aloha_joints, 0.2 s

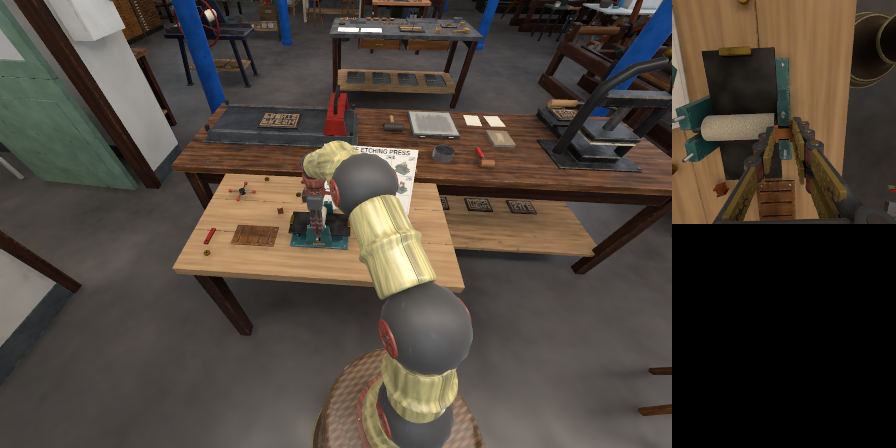R joints 10 18 46 62 0 55 -67, 675 -111 140, 0 0 -100, -84 54 0, 24. Torso joints 276. Base. Head -29 48. Camera 49 153 906, 58 -32 -75, -48 -88 0
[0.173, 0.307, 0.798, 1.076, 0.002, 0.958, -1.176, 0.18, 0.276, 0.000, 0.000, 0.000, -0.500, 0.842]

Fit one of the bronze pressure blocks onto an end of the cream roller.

[0.173, 0.311, 0.801, 1.076, 0.000, 0.951, -1.174, 0.00, 0.276, 0.000, 0.000, 0.000, -0.500, 0.842]
